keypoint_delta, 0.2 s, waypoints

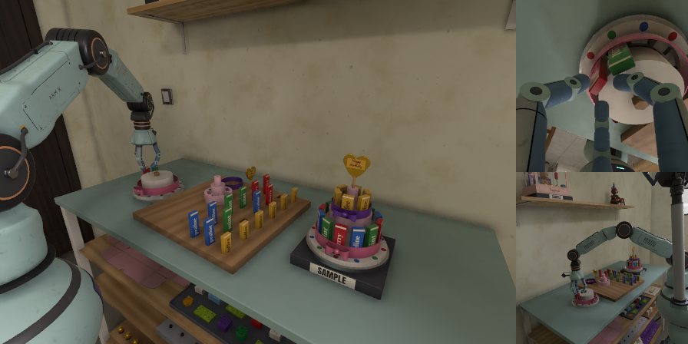R -456 330 990, -4 100 -3, 84 2 -54, 31, tips 0 -24 147, 20 11 147, -20 11 147. Base. Camera 1286, 0 34 94, 100 0 0

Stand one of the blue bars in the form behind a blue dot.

R509479488496500502503500497t500498500i502501500m498501500
